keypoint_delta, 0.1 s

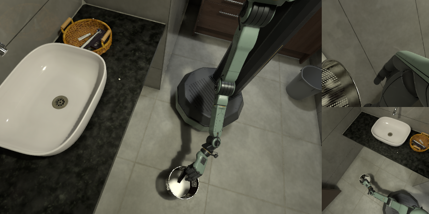R 257 1162 101, -63 71 -32, -19 -54 -82, 31, tips 19 22 149, 20 91 150, 8 53 89, -13 48 79. Camera 1485, 7 90 44, 100 -8 0

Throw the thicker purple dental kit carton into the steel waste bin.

R497479514497495494499498502t500500500i500500500m500500500r500500500
